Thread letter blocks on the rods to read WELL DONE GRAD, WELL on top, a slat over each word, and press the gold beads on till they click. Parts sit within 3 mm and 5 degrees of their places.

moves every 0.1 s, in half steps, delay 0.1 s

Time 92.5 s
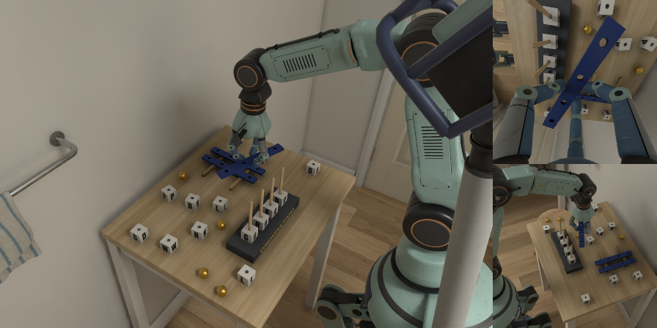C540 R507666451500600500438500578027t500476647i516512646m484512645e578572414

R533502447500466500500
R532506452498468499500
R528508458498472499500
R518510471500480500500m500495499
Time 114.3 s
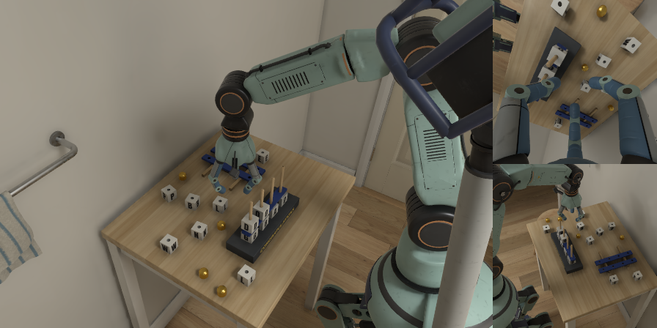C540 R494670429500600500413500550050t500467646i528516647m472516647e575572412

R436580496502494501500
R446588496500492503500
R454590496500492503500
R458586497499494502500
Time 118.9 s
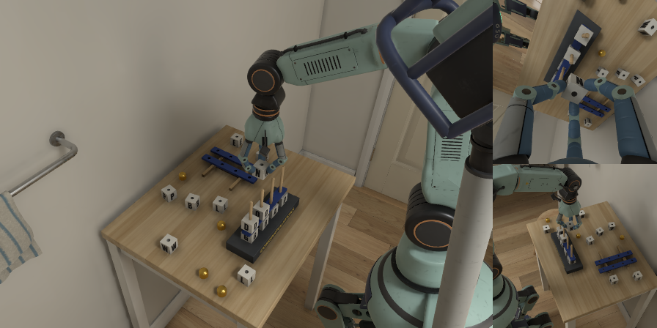C540 R514661440499600500415499553034t500476646i522512646m477512646e590568408

R523506509
Rm504499499
R503502500
hold
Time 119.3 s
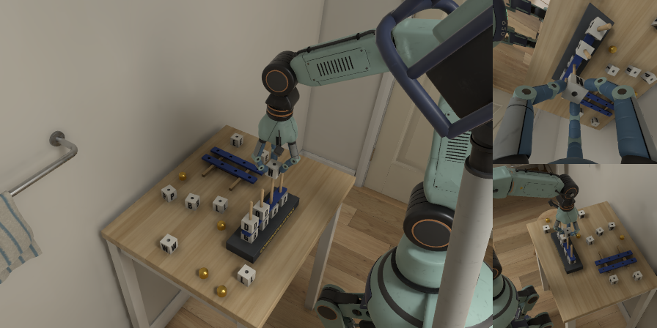C540 R520663442500600500416500554034t500476646i523512646m478512646e593567407

R500500500m504498498
hold
R500508500498504499500
R500516500500506497500m504499499
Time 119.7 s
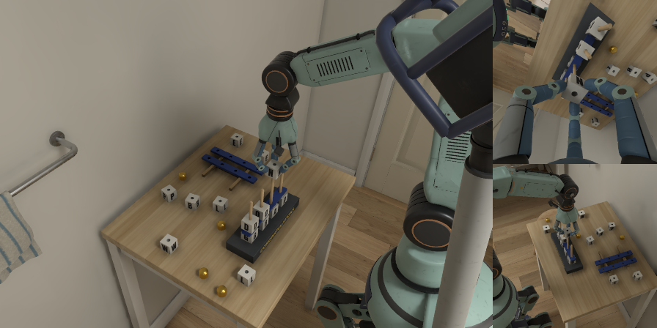C540 R520663442500600501416500554034t500476646i523512646m478512646e593567407

R500522500
R500526500
R500534500
R500544500
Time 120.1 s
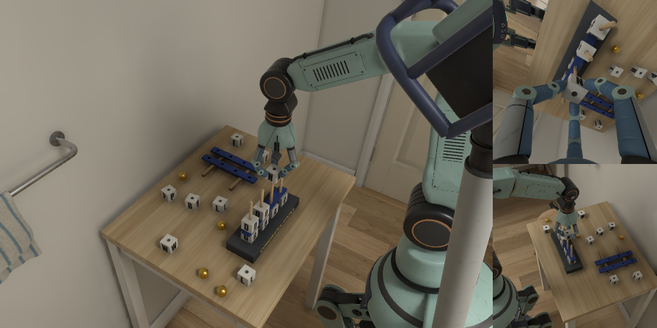C540 R521667442502600500417501556034t500476646i522512646m478512646e591568408

R500558500
R500566500
R500560500
R500544500
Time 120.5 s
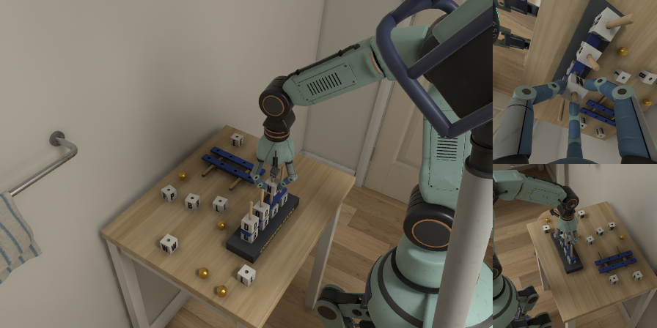C540 R521679442502600500417501556034t500476646i522512646m478512646e585569410

R500528500
R500516500i497500499m503499499
R500508500i499500500m501500500
R500504500t500499500i501501500m499501500
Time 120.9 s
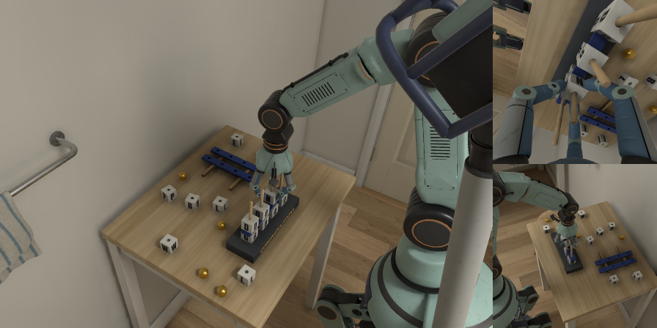C540 R521686442501600500417501556034t500476646i523512646m478512646e582570412

R500502500t500497500i503501500m497502500
Ri502501500m498501500
hold
Rt500498500i500501500m500501500
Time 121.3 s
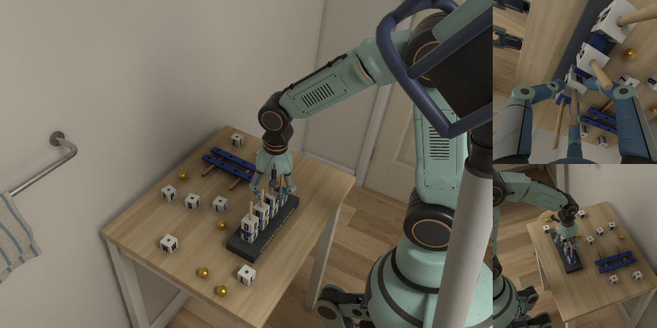C540 R521687442501600500417501556039t500474646i525513646m475513646e581570412

R500498500i500501500
R500488500t500498500
R500474500t500495500i504503500m496503500
R500450500
R500430500
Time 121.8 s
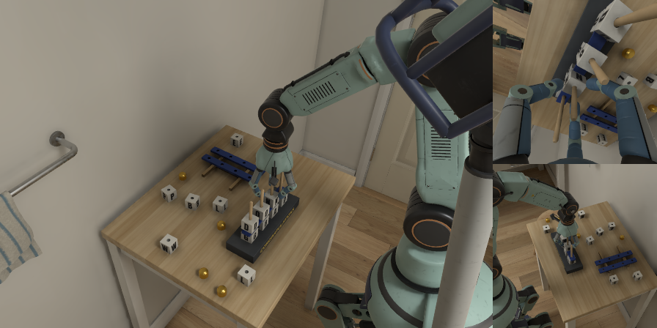C540 R521684442501600500417501556042t500471646i525514646m475514646e583570411

R501424506
R501430516
R498444548t500499501
R497466579500502500500
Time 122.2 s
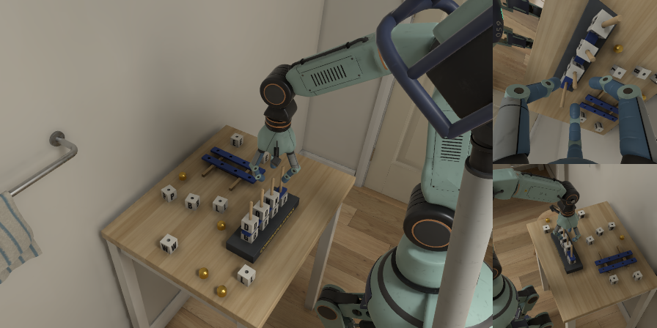C540 R521669443501600500417501556050t500468646i529516646m472517646e590568408

R494498597
R495522603
R496544598
R496558591502500501500
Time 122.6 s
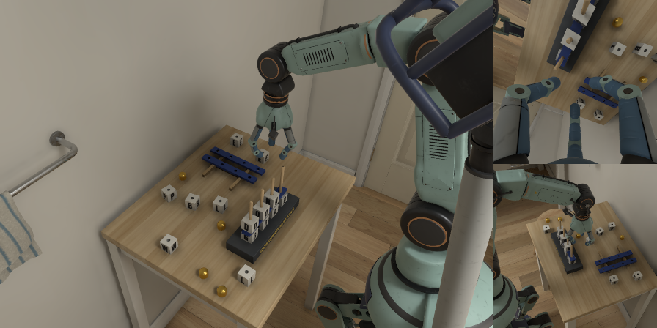C540 R520667462501600500418501557050t500467647i529516646m472517646e582570414

R497566586
R495572585
R495574583
R496574581502502501500
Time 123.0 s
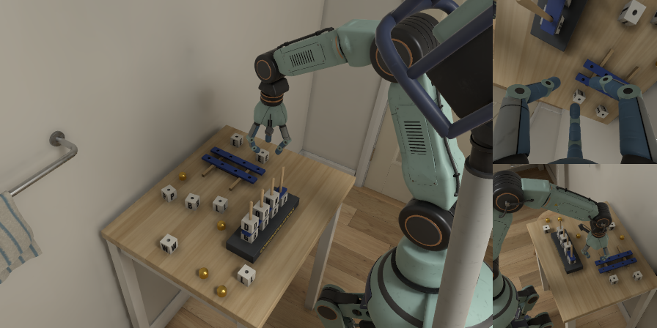C540 R519680481501600499418501557050t500467647i529516646m471517646e572576426

R497572579
R497568576
R496558564
R498546548
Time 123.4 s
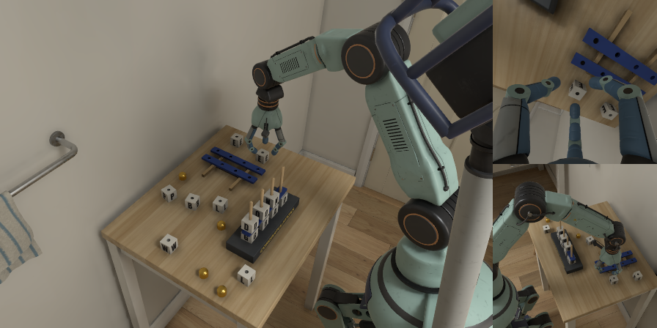C540 R518695498500600499418501557050t500467647i529516646m471517646e563586441

R499528529
R500514517
R500506507
hold
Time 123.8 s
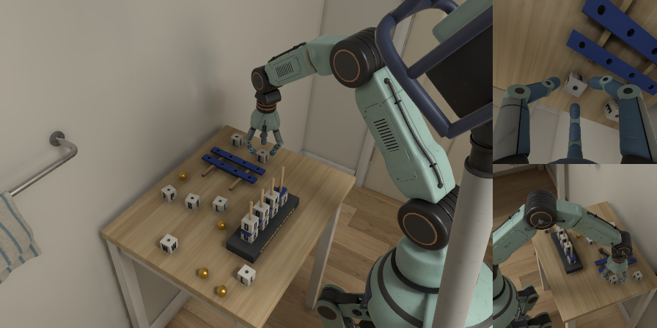C540 R518702506500600500418500557050t500467647i529516646m471517646e560592447

hold
hold
R500512500
R499522502t500505500i496498500m504498500
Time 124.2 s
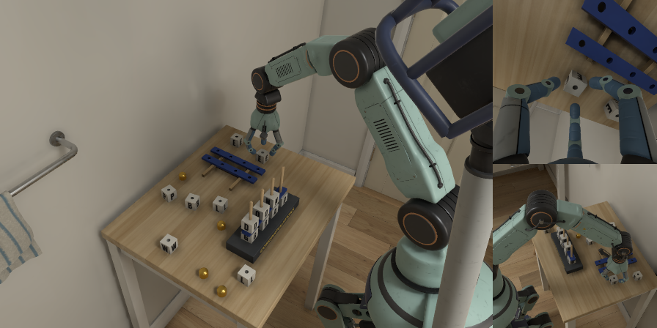C540 R518702506500600500418500557050t500467647i529516646m471517646e560592447

R499524502t500504499i496498499m504498499
R500518500t500504500i497498500m503498500
R501510498t500504499i497498499m503498499
R500504500t500499500i501500500m499500500
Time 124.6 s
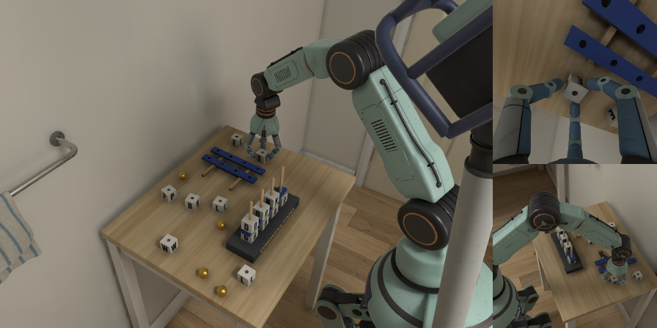C540 R517707506500600500418500557042t500471647i525515646m475515646e559594449

Rt500503499i496498499m504498499
Rt500504501i497499501m503498501
hold
Rt500504501i502501501m498501501
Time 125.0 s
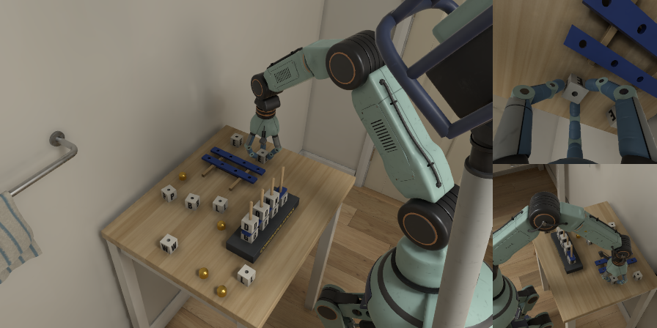C540 R517707506500600500418500557036t500475647i523513646m477513646e559594449

Rt500501499i498499499m502499499
Rt500502498i496498498m504498498
Rt500503498i494496498m507497498
hold
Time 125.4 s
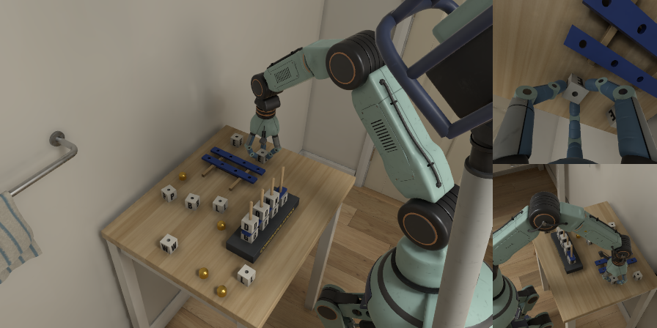C540 R517707506500600500418500557034t500477646i523513646m477513646e559594449

Ri495498499m505498499
hold
hold
R500488500
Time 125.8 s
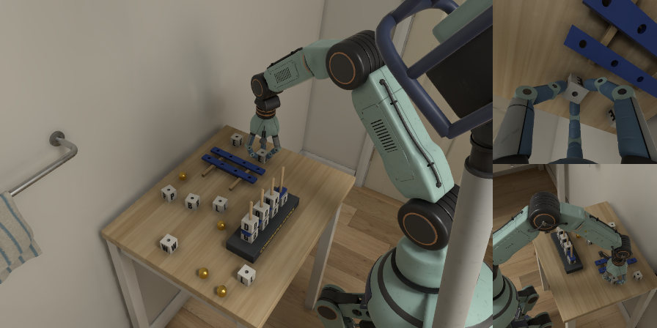C540 R517707506500600500418500557033t500478646i523512646m478512646e559594449

R501472498
R502446497
R503422492
R504404481
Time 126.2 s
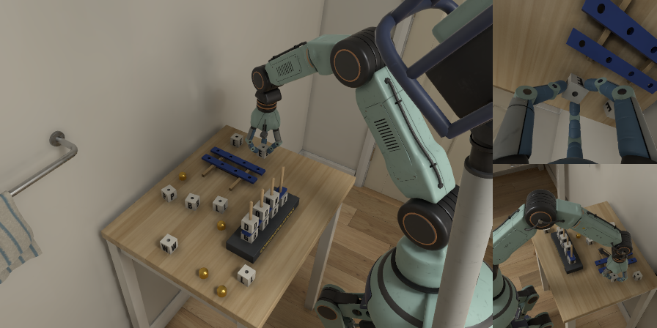C540 R518701506500600500418500557033t500478646i523512646m478512646e561592447

R505398466500498500500
R509404447
R512416432498498499500
R515428417498498499500
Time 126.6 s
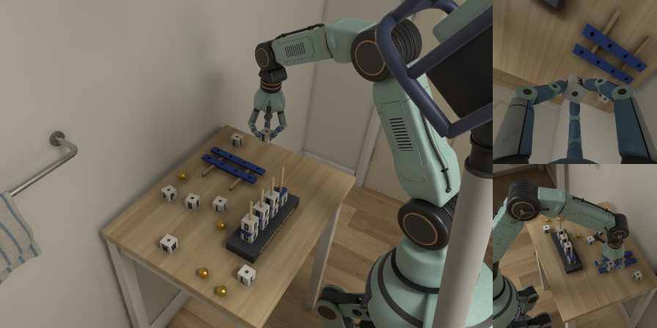C540 R519678497500600501418499557033t500478646i523512646m478512647e568582436

R516442406
R517454401498498499500
R518460397
R519470395498498499500
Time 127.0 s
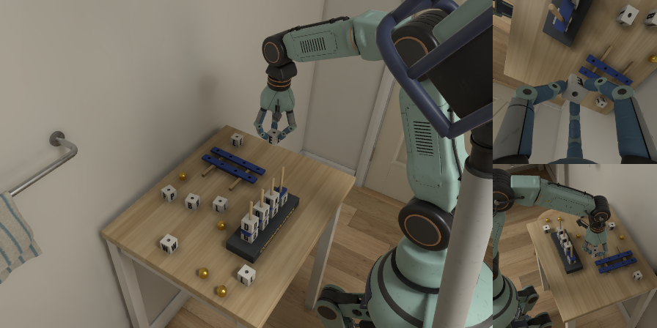C540 R523666477500600501417500555033t500478646i523512646m478512647e578573420

R518480400
R515492415497498500500
R511500434
R507504456
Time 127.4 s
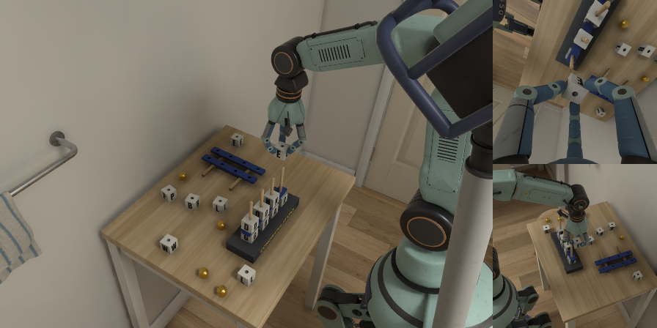C540 R527662457500600501416499554033t500478646i523512646m478512647e590568408

R505506476t500502500i494499498m505497498
R501504491
hold
hold
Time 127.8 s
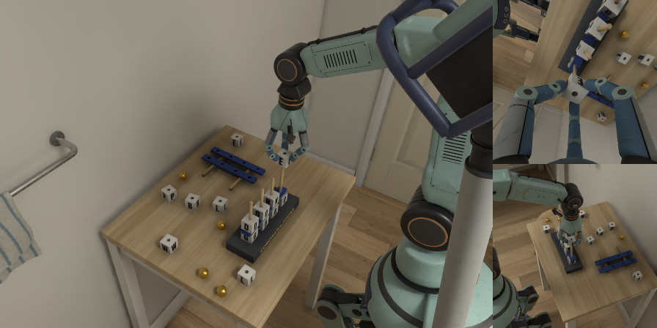C540 R528663453500600500416500554033t500477646i522513646m478512646e593567406

R500500500
R500502500
R498508499501496498500
R498514499500492497500
R500520500500494497500
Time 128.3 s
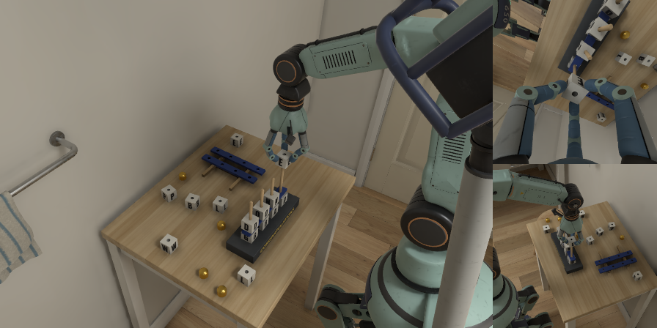C540 R527664452501600500415500552033t500477646i522513646m478512646e593567406

R502526501
R500534500i495497498m506499498
R500546500
R500560500
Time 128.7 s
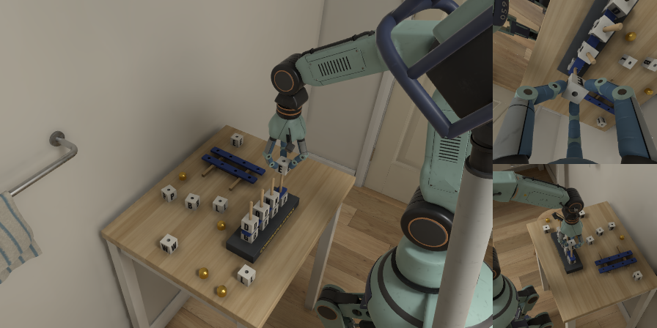C540 R528671452502600500414501551033t500477646i522512646m478512646e590568408

R500568500
R500558500
R500542500
R500526500
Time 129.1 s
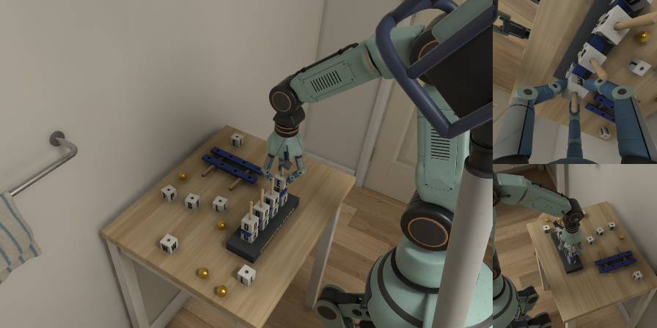C540 R528683453502600500414502551033t500477646i522512646m478512646e585569412

R501518498i496499499m504499499
R500510500t500501500i499500500m501500500
R500504500t500499500i501501500m499501500
R500502500t500496500i503501500m497502500
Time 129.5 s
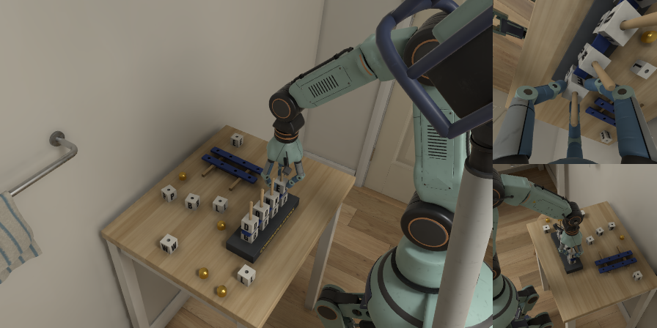C540 R528687452502600500414501551034t500477647i523512647m478512647e583570413

Rt500496500i503502500m497502500
hold
Rt500497500i500501500m499500500
R500498500t500495500i502502500m498502500
R500488500
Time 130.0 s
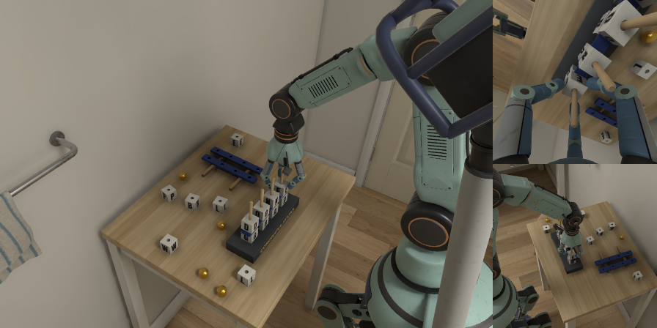C540 R528687452502600500414501551041t500473647i526514647m475514647e582570413

R500472500t500497500
R500448500
R500428500500502500500m499500500
R499426502500508500500
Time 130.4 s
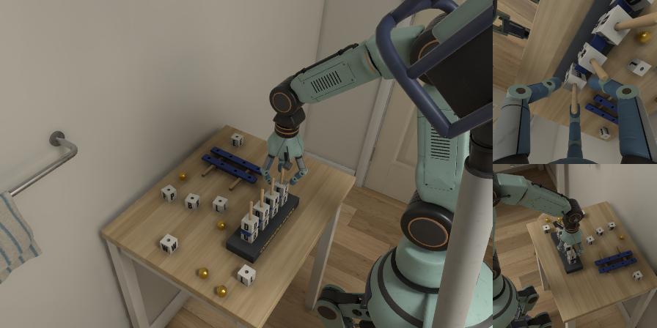C540 R528681452501600500414501551047t500469647i528516647m473516647e586569411

R494436508500518500500
R482456522500528500500
R469476532500534500500
R465494539500536500500
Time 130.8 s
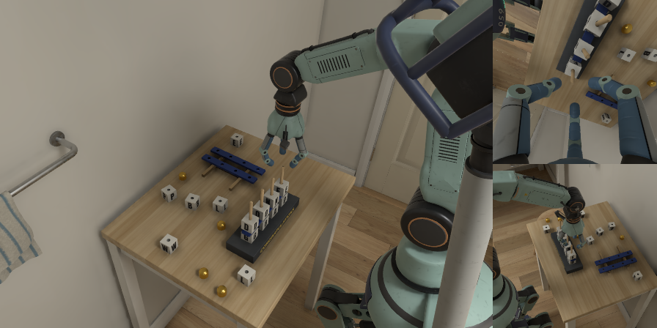C540 R527668454501600500419501559048t500468647i528516647m472516647e589568408

R463506540500536500500
R465518539500536500500
R466526537500536500500
R469530537502536501500
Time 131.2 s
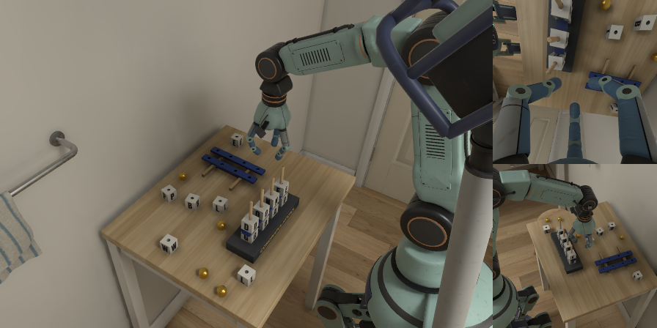C540 R518668463501600499441501580048t500468647i528516647m472516647e581571415

R470532535502536501500
R472534532502536501500
R472538532500536503500
R473540530500536503500
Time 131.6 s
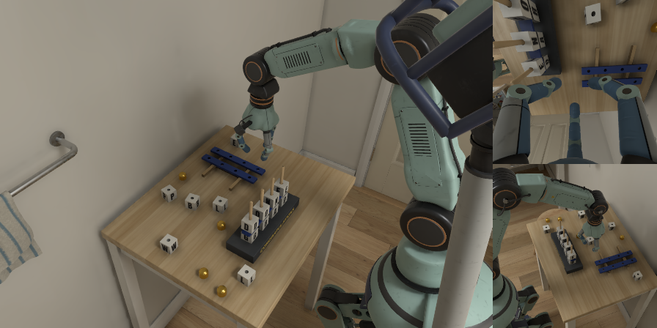C540 R511675470501600499465501594048t500468647i528516647m472516647e572575422

R473540530500536500500
R473538530500536500500
R474540528502536501500
R474540528502536501500
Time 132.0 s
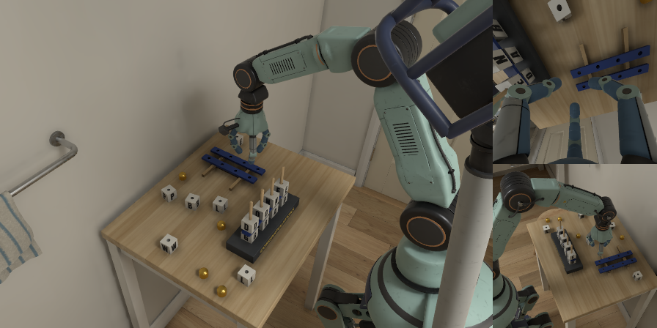C540 R505684477501600499492501600048t500468647i528516647m472516647e564580429

R474540528502536501500
R474540528502536501500
R474540528502536501500
R474540528502536501500
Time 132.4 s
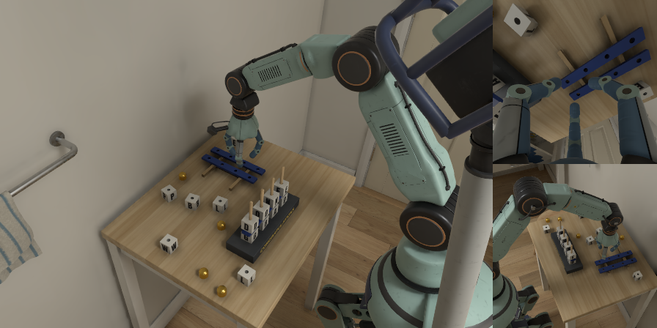C540 R500692483501600500519500598048t500468647i528516647m472516647e558587435

R474540528502536501500
R474540528500536500500
R477536525500532500500
R482526519502524501500
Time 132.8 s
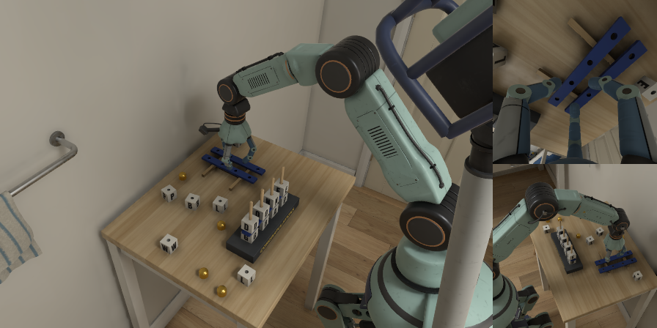C540 R494701489501600500545500589048t500468647i528516647m472516647e551595441

R489516512500514503500
hold
R500502500500502500500
hold
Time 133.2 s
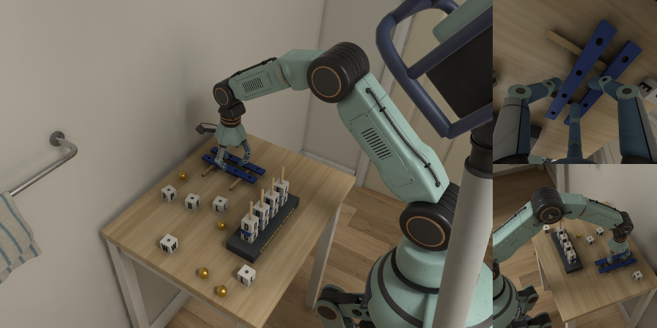C540 R492705492500600500556500583048t500468647i528516647m472516647e549599443

hold
R500510500
R500520500t500504500i497498500m504498500
R500522500t500503499i496497499m505497499
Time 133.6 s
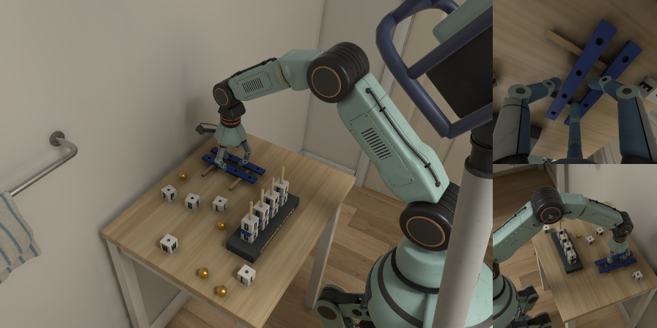C540 R492706492500600500556500583048t500468647i528516647m472516647e549599443

R500518500t500503500i497498500m503499500
R500510500t500503499i496498499m504498499
Rt500499500i500501500m500501500
Rt500500501i500501500m499500500
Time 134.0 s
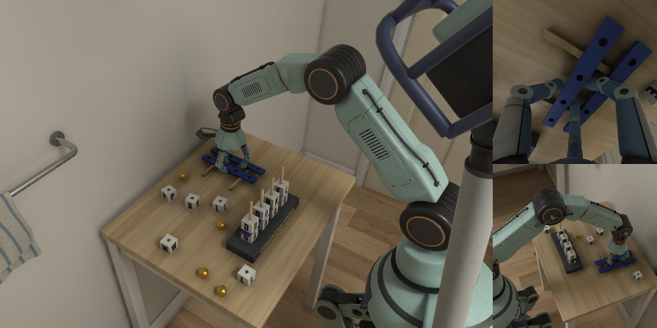C540 R492710492500600500556500583040t500472646i524514646m476514646e548601444

R500500500t500506501i497498501m503498501
Rt500509500
Rt500506500m504498500
Rt500500499i495497499m500500499
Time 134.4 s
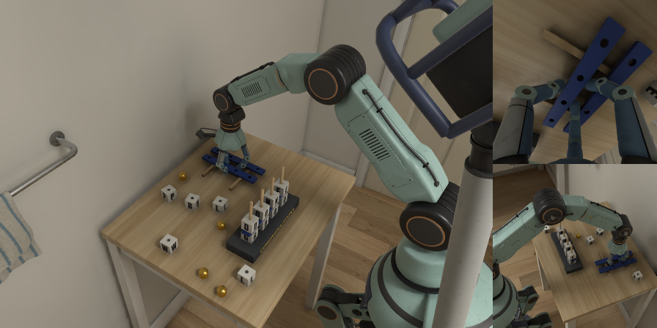C540 R492710492500600500556500583035t500476647i522513647m478513647e548601444

Rt500503499i497498499m503497499
Rt500507497i494495497m507495497
Ri496496498
Rm505495498
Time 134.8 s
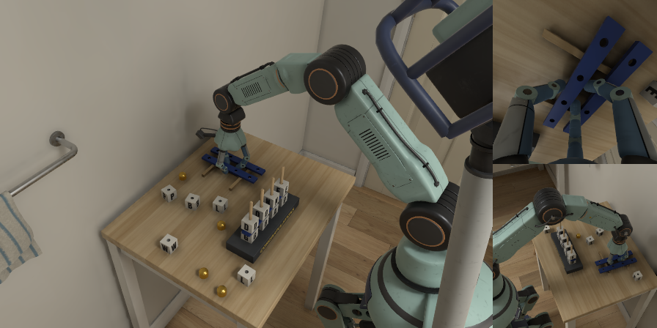C540 R492710492500600500556500583031t500476647i519513647m480513647e548601444

Rm502495499
Ri498496499m501495499
Ri496496498m503496498
R500494500
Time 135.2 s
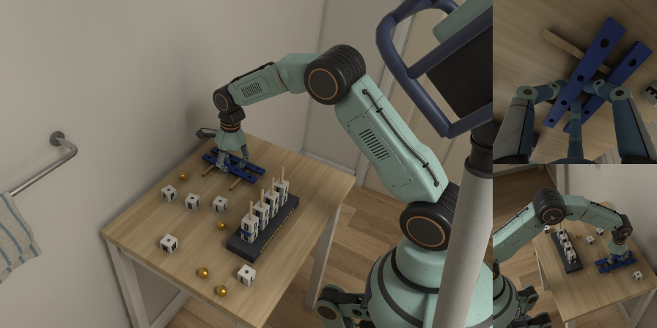C540 R492710492500600500556500583029t500476647i518512646m482512646e548601444

R500484500
R500466500500492500500
R500448500500478500500
R502436497500470500500
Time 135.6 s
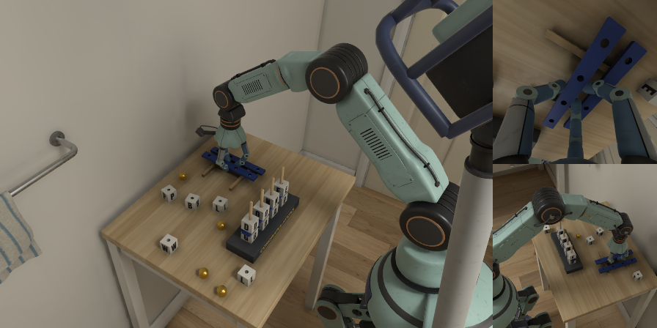C540 R492706492500600500554500584028t500476647i517512646m483512646e549599443

R502430494500466500500i499496499m502496499
R503430492500464500500
R505434489500464500500
R506434485500466500500
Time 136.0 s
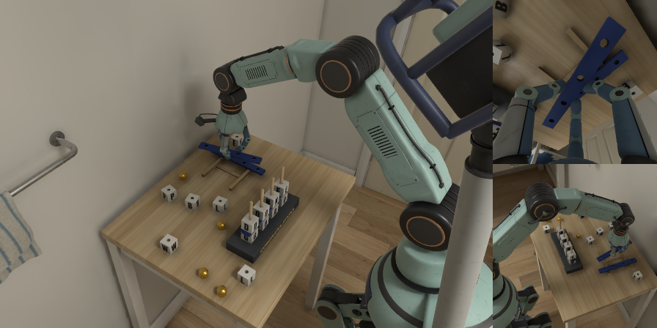C540 R492692491500600500532500595028t500476647i517512646m483512646e553593440

R508434479500466500500
R512438474500464500500
R515444466500464497500
R518450458500466497500
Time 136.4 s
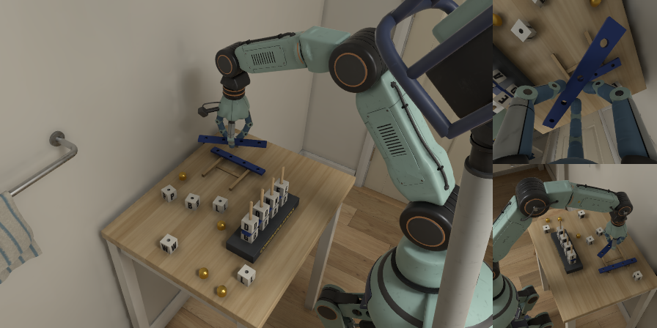C540 R494678487499600500505500600028t500476647i517512646m483512646e558586434

R521460451500466500500
R524470446500464500500
R526480440498464499500
R527488438498464499500
